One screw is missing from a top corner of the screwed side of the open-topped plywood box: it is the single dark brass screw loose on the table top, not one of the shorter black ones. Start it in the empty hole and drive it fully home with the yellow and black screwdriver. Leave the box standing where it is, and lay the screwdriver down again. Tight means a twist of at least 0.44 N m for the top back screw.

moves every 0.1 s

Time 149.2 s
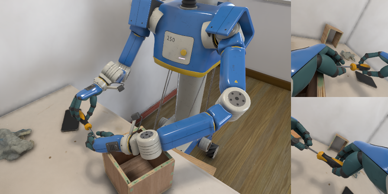C536 R437646413483589457423461449024t513525624i523563625m506565625e465655518 L455646389447538576583502556009t515465625i524441625m507441625e575618398

R495497494525499464500e482467447
R496498494525500464500e477460452
R496500494525500464500e477456456 Lt500494500i500505500m500505500
R495500494524500464500
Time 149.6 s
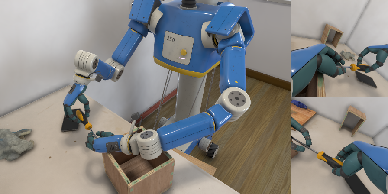C536 R437646413531595490419521446024t513525624i523564625m506565625e456640499 L455646389447538576583502556007t515464625i524442626m507442625e575618398

R496501495523501465500 Lt500494500i500506500m500506500
R498502495523500467500e488451465 Lt500498499i500502499m500502499
R500502496517500475500e488458476 Lt501495498i499502499m499502498
R500500497509501487500e492475488 Lt501493497i499502499m499502498
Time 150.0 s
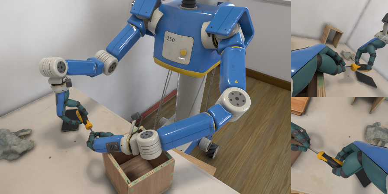C536 R436646412569571516439568460024t513525624i523564625m506565625e451622486 L455646389447538576583502556000t515461625i524447625m507446625e575618398

R501499498498501503500t502513497i500494498m500494498
R503498499487500518500t499500500i500499500m500499500 Lt500493498
R505498501480500528500t500498500i500502500m500502500 Lm500502499
R506498502477500533500t500496500i500504500m500504500
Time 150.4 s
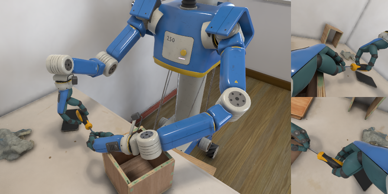C536 R437645412555583506428551452027t512523624i523565625m506566625e451630492 L455646389447538576583502556000t515459624i523448625m506447624e575618398

R506498503475500535500t501491500i500511500m500511500
R506499504475500535500t502493500i500512500
R506500505476500535500t502496500i500508500
R505501505476500535500t501500500i500502500
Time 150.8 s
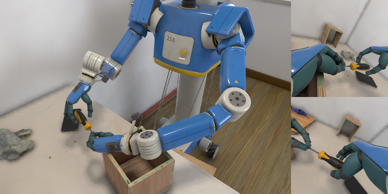C536 R437645413508596474417492444046t514516624i523577625m506577625e454645510 L455646389447538576583502556000t516458624i523448625m506446625e575618398

R505502505476500535500
R504503504477501534500
R504504504478501532500m501500500e517519539
R503504503481500528500i501500500e516514532
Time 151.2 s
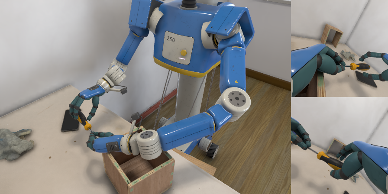C536 R438645414466576445434439457045t515517624i523577625m506577625e461655528 L455646389447538576583502556000t516458624i523448625m506446625e575618398

R502505503483500525500t500505500i501496500m500495500e516511524
R501505501485500522500i500495500m500495500
R501506501487500520500t500505500i500495500m500495500
R501505500488501519500t500504500i500495500m500495500e506504505
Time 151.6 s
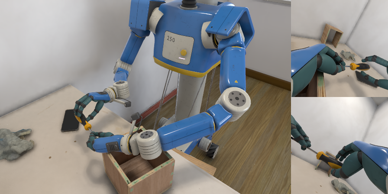C536 R438646414446548431458413473036t515521624i524572625m506572625e467659536 L455646389447538576583502556000t516458624i523448625m506446625e575618398

R501503500490501515500t500504500i500495500m500495500e501501502
R500501499494500508500t500504500i500495500m500495500
Rt500504500i500495500m500495500
Rt500499500i500495500m500499500
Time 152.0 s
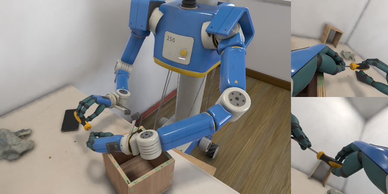C536 R438646414440533427471406482027t515524624i524566625m506568626e467659537 L455646389447538576583502556000t516458624i523448625m506446625e575618398

Ri500495500
Rt501505499i500499500m500497499 Lm500503499
R500499499501498500500t502517496i499495498m500492497 Lt500499499i500499500m500501499
R501499498502497498500t502526493i498491497m499488496 Lt500504500i500496500m500498500
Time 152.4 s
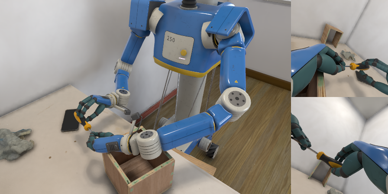C536 R438646414441533427471406481025t515525624i524564625m507566625e467659537 L455646389447538576583502556000t516458624i523448625m506446625e575618398

R500497497506498493500t503527492i498488496m499487495 Lt499507500i500493500m500496500
R500495497510500487500m499487495 Lt499507501m500496501
R499494497513500483500i498487496e498498492 Lt500505501i501496501m500497500
R499494497514500480500e490494488
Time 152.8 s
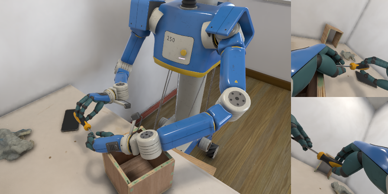C536 R438645413448551431457415470023t514527624i523563625m506566625e467659536 L455646389447538576583502556009t515465624i524441625m506441625e575618398

R498494497515500478500m500487495e484490482
R498494496517500477500e482488476
R497494495520500473500e481484467 Lm500501500
R496495495522501470500e482480458
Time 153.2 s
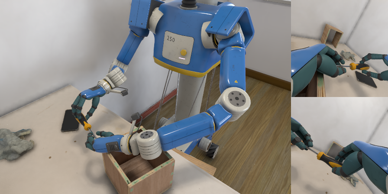C536 R437645413470579447433443453023t514526624i523563625m507565625e460654527 L455646389447538576583502556010t515466625i524440626m506440625e575618398

R495495494524501467500
R495496494525501465500
R495497494526501464500
R495499494526501464500 Lt500494500i500506500m500505500
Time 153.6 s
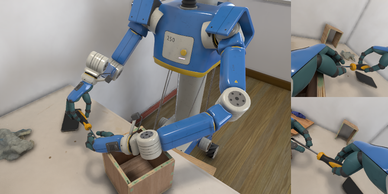C536 R437644412513597478418498443023t514526624i523563625m507565625e455644507 L455646389447538576583502556010t515466625i524440626m506441625e575618398

R495500494525501464500
R495502494524501464500 Lt500494500i499507500m500505500
R495503495524502466500 Lt500495500i499505500m500505500
R497504495521502470500 Lt500496498i499502499m500501499
